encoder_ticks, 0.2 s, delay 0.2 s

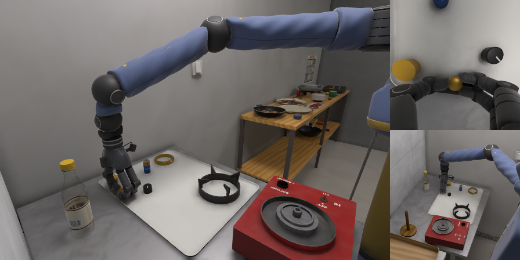R joints 93 40 -123 56 -65 20 -4, 921 -569 8, -2 2 -100, -39 92 2, 20, tips 0 -24 158, 15 19 160, -15 19 160. Torso joints 614. Base. Camera 1019 71 446, -50 -80 -33, -85 53 -1
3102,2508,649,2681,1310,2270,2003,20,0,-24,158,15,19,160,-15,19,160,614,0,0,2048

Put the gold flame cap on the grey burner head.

3138,2548,672,2821,1292,2213,2094,5,0,-20,156,15,14,159,-15,15,158,614,0,0,2048
